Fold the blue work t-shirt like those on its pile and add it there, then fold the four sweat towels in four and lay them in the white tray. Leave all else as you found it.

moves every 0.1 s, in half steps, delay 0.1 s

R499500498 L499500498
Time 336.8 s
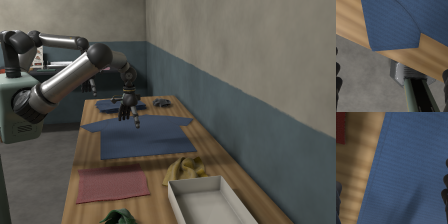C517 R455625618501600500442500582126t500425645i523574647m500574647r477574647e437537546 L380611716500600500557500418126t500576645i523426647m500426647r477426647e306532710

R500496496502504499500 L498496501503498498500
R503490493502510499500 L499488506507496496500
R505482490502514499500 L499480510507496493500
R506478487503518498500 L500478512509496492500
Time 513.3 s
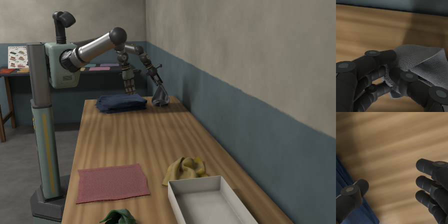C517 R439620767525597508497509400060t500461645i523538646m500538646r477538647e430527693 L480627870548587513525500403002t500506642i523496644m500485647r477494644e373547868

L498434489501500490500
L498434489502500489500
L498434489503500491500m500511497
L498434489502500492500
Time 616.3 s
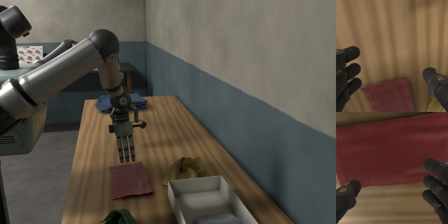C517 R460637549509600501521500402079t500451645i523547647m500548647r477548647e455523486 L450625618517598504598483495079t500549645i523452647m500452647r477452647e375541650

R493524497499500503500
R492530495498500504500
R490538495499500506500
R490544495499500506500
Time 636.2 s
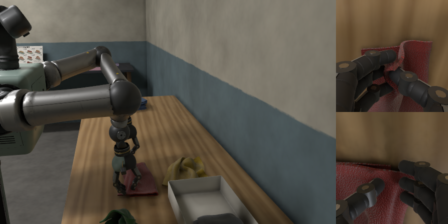C517 R464660520510599502403510479019t500481645i523518647m500517646r477517647e473555456 L458651576508600502597491521002t500505642i523496644m500486648r477497645e419547631

R493498497t500493500i500506500m500507500r500507500
Rt500490500i500510500m500510500r500510500 Li500502499
Rt500491500m500508500r500509500 Lt500491496r500502499
Ri500506500 Lm500513495
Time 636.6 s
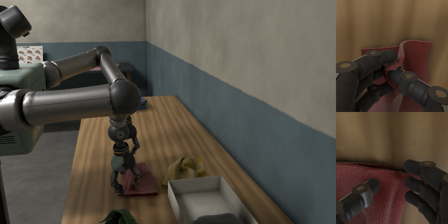C517 R464660520510599502403510479034t500474645i523525647m500525647r477525647e473555455 L458651576508600502597491521002t500506642i523497644m500486648r477497644e419547631

Rm500503500
R497500499t500500499i500499500m500499500r500499500
R491498501500496500500t500501500i500499500m500499500
R486496504498490501500t500501500
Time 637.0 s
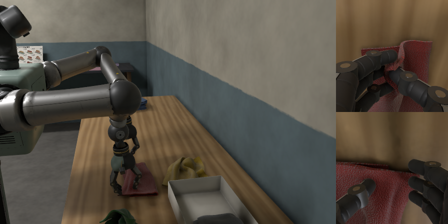C517 R463660520510599502403510479040t500470645i523528647m500528647r477528647e473555455 L458651576508600502597491521002t500506643i523497644m500486648r477497644e419547631

R480494506499484503500
R476492506499480503500
R471492507499476503500
R471492507498472504500e496488517
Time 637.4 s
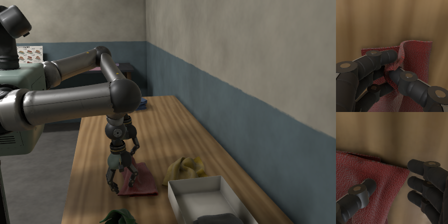C517 R459658521508600503406509466039t500471645i523528647m500527647r477527647e473554457 L458651576508600502597491521002t500506643i523497644m500486648r477497644e419547631

R477494505498470504500e498488511
R486496504500468504500e498494504
R494500499500468504500e500496496
R503504493499470503500
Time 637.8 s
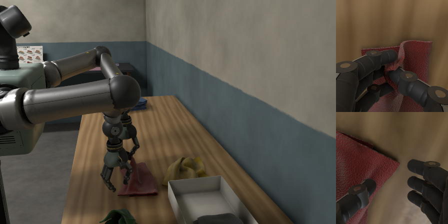C517 R455657522504600503417505445039t500471645i523528647m500527647r477527647e472552459 L458651576508600502597491521002t500506643i523497644m500486648r477497644e419547631

R505506492498470501500
R505506492498470501500
R503508493500474500500
R501512494500480500500
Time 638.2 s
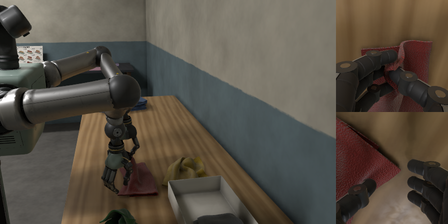C517 R456659521503600502431504428039t500471645i523528647m500527647r477527647e472551458 L458652576508600502597491521002t500506643i523497644m500486648r477497644e419547631

R500520496
R497526499
R498520501500500500500
hold
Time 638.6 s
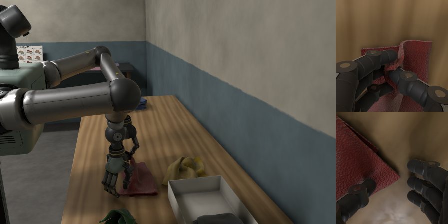C517 R456663521502600502436503423039t500471645i523528647m500527647r477527647e473554458 L458652576508600502597491521002t500506643i523497644m500486648r477497644e419547631

hold
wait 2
R499502498
R499504498
R497504499
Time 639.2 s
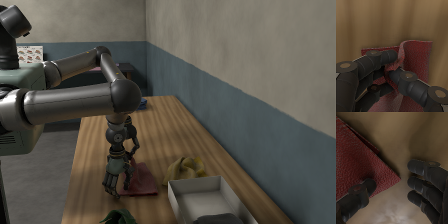C517 R456664521502600502436503423039t500471645i523528647m500527647r477527647e473555458 L458651576508600502597491521002t500506643i523497644m500486648r477497644e419547631

R497504499
R499506498
R499506498
R499506498
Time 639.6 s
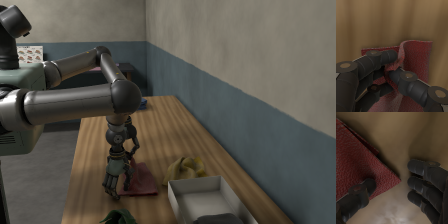C517 R456665521502600502436503423039t500471645i523528647m500527647r477527647e473555459 L458651576508600502597491521002t500506643i523497644m500486648r477497644e419547631

hold
R499504498
hold
R499506498
hold
Ri500499500
hold
Rr500501499
hold
Rt500502500i500498500m500498500r500499500
R500504500t500503499m500499500
R501504502t500507498i500496499m500497499r500496499
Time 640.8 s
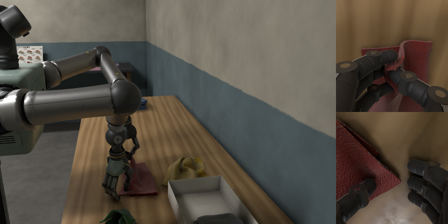C517 R456665521503600502436503423038t500471645i523528647m500527646r477527646e473556459 L458652576508600502597491521002t500506643i523497644m500486648r477497644e419547631

R502504503t500512497i500494499m500495499r500494499
Rm500495499
R501504502t500512497i500494499m500494499r500494499
R501504502t500510497i500493499m500493499r500494499
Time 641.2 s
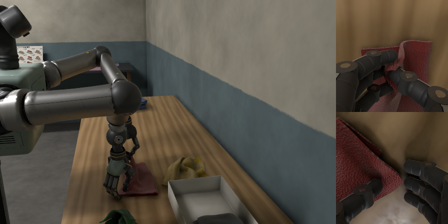C517 R457665521502600502436503423024t500480643i523523646m500522646r477522646e473556459 L458652576508600502597491521002t500506643i523497644m500486648r477497645e419547631

R501502502t500509498i500493499m500494499r500494499
R501502502t500507498i500494499m500495499r500495499
R502504503t500506499i500495499m500495499r500495499
R502504503i500496500m500496500r500495500
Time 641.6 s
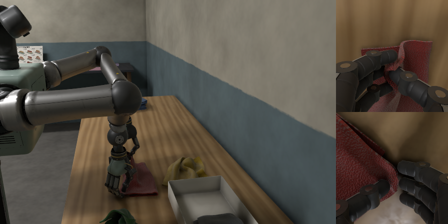C517 R458666522502600502436503423009t500489640i523515644m500516644r477515644e473556460 L458652576508600502597491521002t500506643i523497644m500486648r477497645e419547631

Rt500504499i500497500m500496500
R501504502t500504499i500497500m500496500r500497500
R502504503t500505500i500497500m500496500r500497500 Lr500503499
R502504503i500497500m500496500
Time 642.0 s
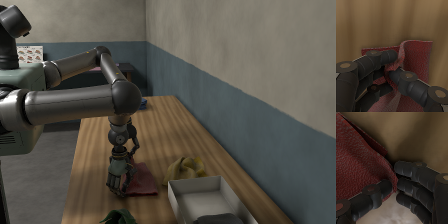C517 R458666523502600502436503423004t500492640i523512644m500513645r477511644e473556460 L458651576508600502597491521002t500506643i523497644m500486648r477497645e419547631

R505506504t500505499i500497500m500495500r500497500
R506506506i500497500m500493499
R503504505t500505498i500497499r500497499
Rm500492498
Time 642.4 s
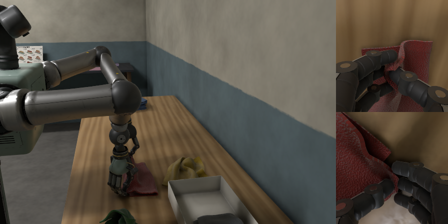C517 R459666524502600502436503423003t500493641i523509645m500514645r477508644e473556461 L458651576508600502597491521002t500506643i523497644m500486648r477497645e419547631

Rt500506498i500497499
Ri500498500r500498500
hold
Ri500498500m500491498
hold
Rt500506497i500497499
Rr500498499
R503500501t500507497 L503498501
R508492502 L506496501498500501500
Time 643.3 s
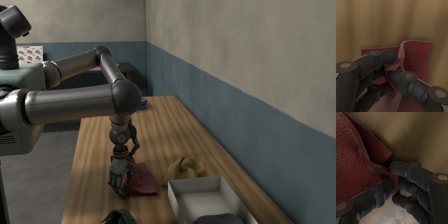C517 R459665524502600502436503423002t500494641i523507644m500514646r477506644e473556461 L458651576508600502597491521002t500506643i523497644m500486648r477497645e419547631

R513482501499504498500r500499500 L508492502
R514472500499506498500m500491497 L511488502498500501500
R518466502499506498500 L517486504499500503500t500490495
R524464501499506498500r500499500 L521486503499500503500
